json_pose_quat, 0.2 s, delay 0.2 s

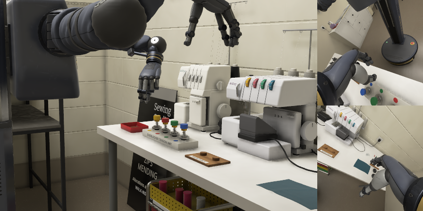R 380 -362 1138, 0 0 -100, 100 0 0, 96, tips 15 -12 123, 21 106 124, 4 106 125, -13 107 122, -28 104 102. L 441 171 928, 1 0 -100, 64 77 1, 36, tips 15 -21 125, 24 -72 126, 6 -72 125, -10 -40 66, -21 -39 60. Base. Camera -169 -1252 1134, 42 90 -15, 91 -42 1
{"right": {"position": [0.380, -0.362, 1.138], "rotation": [0.000, -0.707, -0.707, 0.001], "gripper": 0.096, "thumb": [0.015, -0.012, 0.123], "index": [0.021, 0.106, 0.124], "middle": [0.004, 0.106, 0.125], "ring": [-0.013, 0.107, 0.122], "little": [-0.028, 0.104, 0.102]}, "left": {"position": [0.441, 0.171, 0.928], "rotation": [0.003, 0.341, 0.940, 0.002], "gripper": 0.036, "thumb": [0.015, -0.021, 0.125], "index": [0.024, -0.072, 0.126], "middle": [0.006, -0.072, 0.125], "ring": [-0.010, -0.040, 0.066], "little": [-0.021, -0.039, 0.060]}, "base": [0.000, 0.000, 0.000]}

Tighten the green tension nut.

{"left": {"position": [0.435, 0.170, 0.930], "rotation": [0.000, 0.317, 0.948, -0.001], "index": [0.024, -0.071, 0.126], "middle": [0.006, -0.073, 0.125], "ring": [-0.010, -0.041, 0.066], "little": [-0.022, -0.039, 0.060]}}
